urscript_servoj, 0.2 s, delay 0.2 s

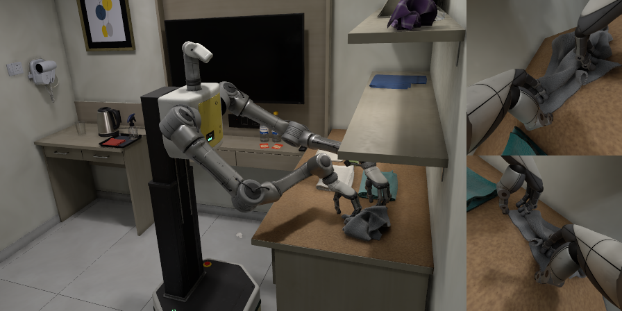R joints 46 14 -54 82 11 -83 71, 707 -12 28, 0 0 -100, 99 -14 0, 42, tips 14 22 134, 25 80 136, 6 80 135, -11 80 131. L joints 54 20 -38 59 54 -57 -11, 811 104 27, 0 0 -100, -74 67 0, 30, tips 15 -28 134, 25 -75 135, 6 -74 135, -11 -74 131. Torso joints 745. Base. Camera 884 -1544 887, -37 86 -36, 93 37 -7
servoj([0.8062, 0.2453, -0.9496, 1.4371, 0.1835, -1.4481, 1.2377]) # right
rq_move(153) # right
set_thumb([0.014, 0.022, 0.134]) # right
set_index([0.025, 0.080, 0.136]) # right
set_middle([0.006, 0.080, 0.135]) # right
set_ring([-0.011, 0.080, 0.131]) # right
servoj([0.9384, 0.3483, -0.6687, 1.0241, 0.9348, -0.9891, -0.1917]) # left
rq_move(180) # left
set_thumb([0.015, -0.028, 0.134]) # left
set_index([0.025, -0.075, 0.135]) # left
set_middle([0.006, -0.074, 0.135]) # left
set_ring([-0.011, -0.074, 0.131]) # left
set_torso([0.745])
set_base([0.000, 0.000, 0.0000])

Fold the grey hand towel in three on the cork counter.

servoj([0.8047, 0.2434, -0.9515, 1.4304, 0.1811, -1.4414, 1.2390]) # right
rq_move(152) # right
set_thumb([0.014, 0.023, 0.134]) # right
servoj([0.9348, 0.3496, -0.6684, 1.0270, 0.9342, -0.9890, -0.1920]) # left
rq_move(181) # left
set_thumb([0.014, -0.027, 0.134]) # left
set_index([0.025, -0.073, 0.135]) # left
set_ring([-0.011, -0.073, 0.131]) # left
set_base([0.000, 0.000, -0.0001])
